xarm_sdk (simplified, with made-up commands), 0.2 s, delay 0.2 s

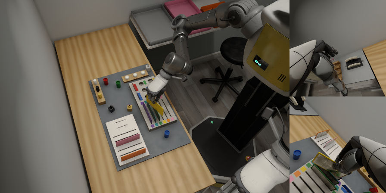R 491 -293 172, 9 2 -100, 99 6 9, 0, tips 17 44 134, 18 58 135, 7 48 69, -11 45 61. L 647 222 557, 0 0 -100, -100 0 0, 104, tips 9 10 133, 25 -112 135, 7 -113 135, -11 -113 131. Base. Camera 920 198 1156, -34 -46 -82, -81 59 0
right.set_servo_cartesian([490.7, -292.9, 172.1, 174.7, -0.7, 93.5])
right.set_gripper_position(0)
right.move_thumb(17.4, 43.7, 133.7)
right.move_index(17.7, 57.6, 135.0)
right.move_middle(7.0, 48.1, 68.7)
right.move_ring(-10.7, 45.4, 60.7)
left.set_servo_cartesian([646.8, 222.4, 557.4, 179.9, 0.0, -90.0])
left.set_gripper_position(850)
left.move_thumb(8.8, 9.9, 133.1)
left.move_index(24.9, -112.5, 134.8)
left.move_middle(6.5, -112.5, 135.3)
left.move_ring(-11.3, -113.2, 131.3)
base.move(0.0, 0.0, 0.0)

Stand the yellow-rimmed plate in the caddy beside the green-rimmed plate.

right.set_servo_cartesian([456.2, -293.5, 156.9, 174.6, -0.1, 72.7])
right.move_thumb(18.2, 53.5, 130.4)
right.move_index(19.9, 48.3, 131.3)
right.move_middle(7.0, 48.8, 67.8)
right.move_ring(-10.7, 47.0, 60.0)
left.set_servo_cartesian([647.8, 223.6, 556.6, 179.9, 0.0, -90.0])
